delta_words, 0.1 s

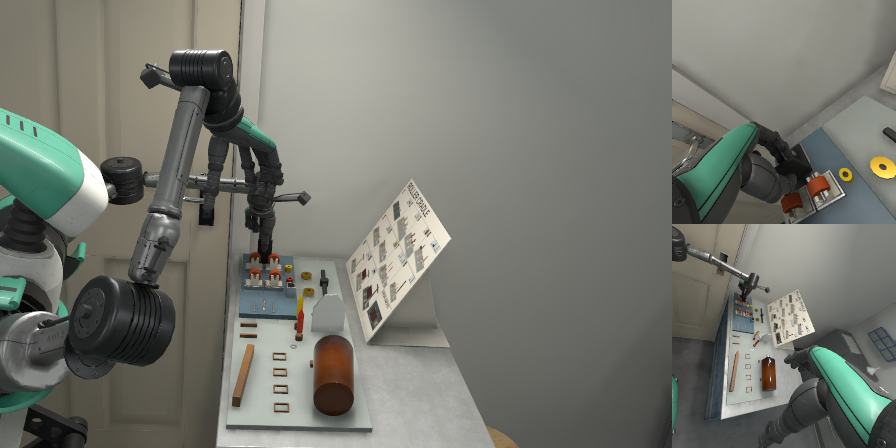R -119 343 996, 0 100 -1, 49 1 87, 96, tips 15 -12 123, 21 106 124, 4 106 125, -13 107 122, -28 104 102. L -113 704 1672, 0 100 6, 8 6 -100, 22, tips 15 -28 124, 24 -65 126, 6 -65 125, -10 -41 65, -22 -40 59. Base. Camera 1648, 4 35 93, 99 -10 0

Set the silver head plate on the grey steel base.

R right 0t500500500 L close 1t500499500i500500500m500500500r500500501l501501501
